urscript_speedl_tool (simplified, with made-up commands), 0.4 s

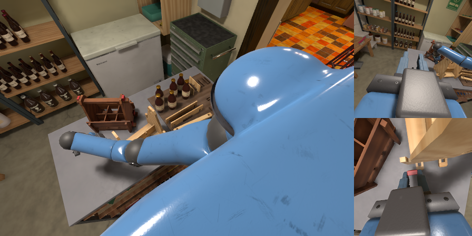R -373 762 319, 31 90 32, 70 1 -71, 24. L -452 434 -193, -53 13 84, 84 -5 54, 26. Base. Camera 878, 0 84 54, 100 0 0

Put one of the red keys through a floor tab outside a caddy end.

right: speedl(in_tool([-0.008, 0.054, 0.086, -0.02, 0.00, 0.03]), a=5)
right: rq_move(255)
left: speedl(in_tool([0.000, 0.000, 0.000, 0.00, 0.00, 0.00]), a=5)
left: rq_move(184)
set_base([0.000, 0.000, 0.000])
